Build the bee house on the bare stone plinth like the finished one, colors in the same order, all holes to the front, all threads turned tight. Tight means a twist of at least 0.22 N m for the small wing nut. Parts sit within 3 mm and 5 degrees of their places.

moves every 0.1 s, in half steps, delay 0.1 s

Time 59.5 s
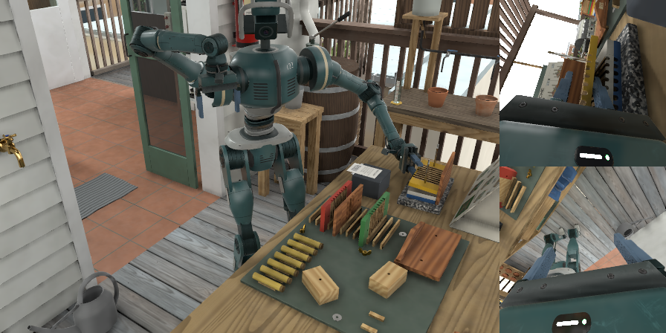C529 R473636584500600499407500463110e410587627 L654712618510500401500600500038e629671733

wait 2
L486500512
L474502526
L472500536
L479494539
L488468534500498500500
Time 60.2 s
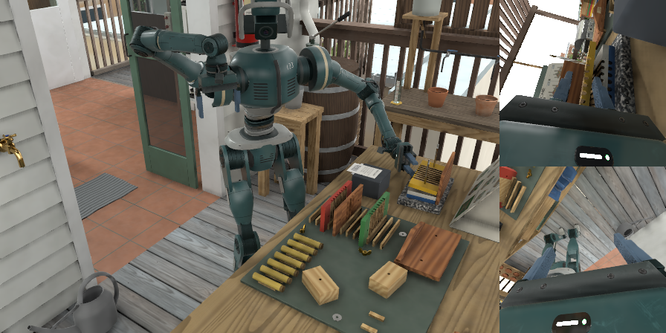C529 R473636584500600499407500463110e410587627 L650712623511501401500600501038e627670737

L493444521501498503494
L490430504507500509500
L482434492512502518500
L472460484515502526500
L466486477518502529500
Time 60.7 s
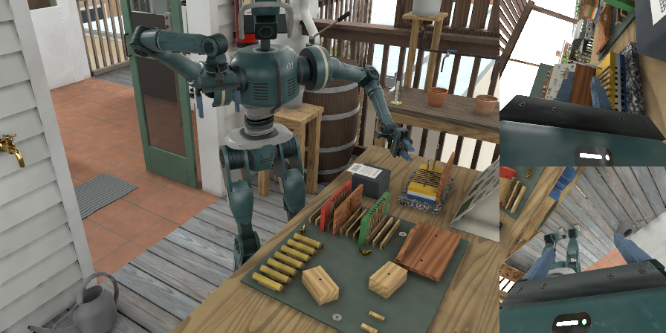C529 R473636584500600499407500463110e410587627 L647698627511507401493600506032e629657745

L464496472520502530500
L461498469522500531500
L453498467521500533500e450606496
L447498465521502533500e454604476
L446502462522502531500
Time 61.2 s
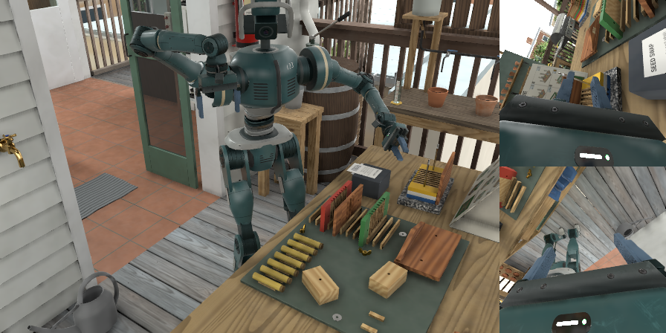C529 R473636584500600499407500463110e410587627 L636696619505527404465591524032e623669745

L443502461522502531500
L439502459522502531500
L436502456523502533500
L433502452521502533500
L429500451522502531500
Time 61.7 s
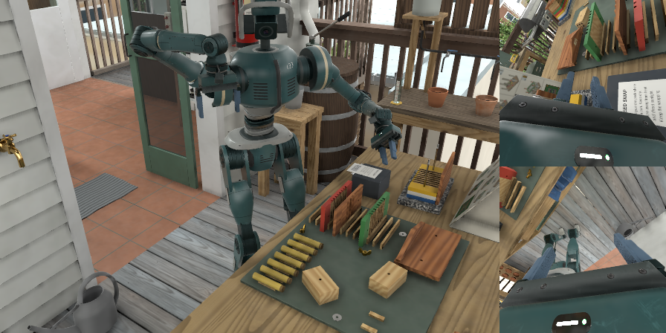C529 R473636584500600499407500463110e410586627 L620696608493546411442570541032e620684731

L426500449522502531500
L423500446521502533500
L417500444521502533500
L415500443521502533500
L413500440522502531500
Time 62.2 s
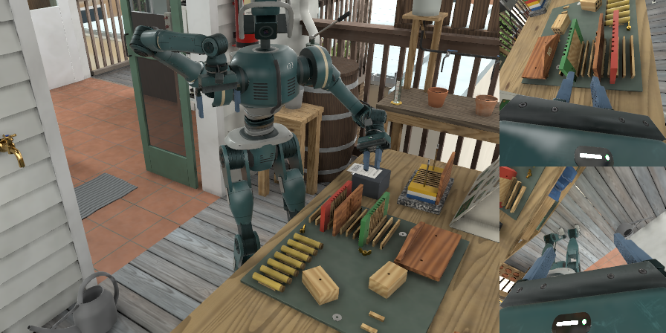C529 R473636584500600499407499463110e410586627 L599696594476558422426541553032e619692706

L412500437520502530500e458520398
L410500436520500530500
L413500440518500529500
L429498451514502523500
L447500465511502515500
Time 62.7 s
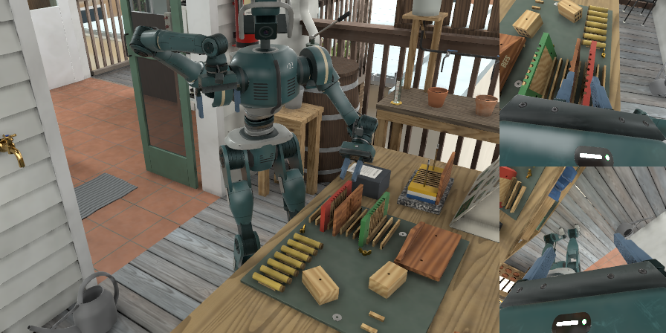C529 R473636584500600499407500463110e410586627 L575697577458563434419508558032e608696680

L473500482505500509500
L492500494
hold
hold
hold
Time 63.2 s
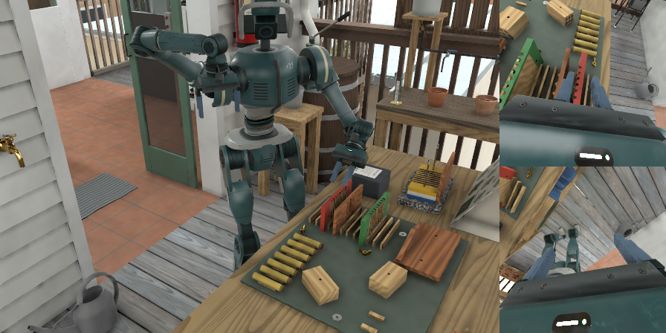C529 R473636584500600499407500463110e410586627 L568697572453562437419499559032e605695673

hold
hold
L503500499
hold
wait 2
L499520502
